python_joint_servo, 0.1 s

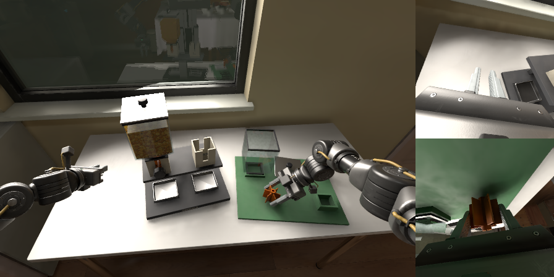R joints 64 20 -88 32 -66 35 -2, 577 -200 46, -14 65 -75, -98 -21 0, 60. L joints 5 57 -17 112 -26 -41 -105, 553 440 171, 79 0 -62, 0 -100 0, 20. Torso joints 787. Base. Camera 132 8 757, 72 7 -69, 9 -100 0
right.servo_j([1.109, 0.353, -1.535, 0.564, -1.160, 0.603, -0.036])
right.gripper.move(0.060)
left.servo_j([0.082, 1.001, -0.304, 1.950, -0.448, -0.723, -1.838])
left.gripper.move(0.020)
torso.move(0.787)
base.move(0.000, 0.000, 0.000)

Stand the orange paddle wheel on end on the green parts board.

right.servo_j([1.106, 0.357, -1.527, 0.573, -1.162, 0.594, -0.035])
right.gripper.move(0.076)
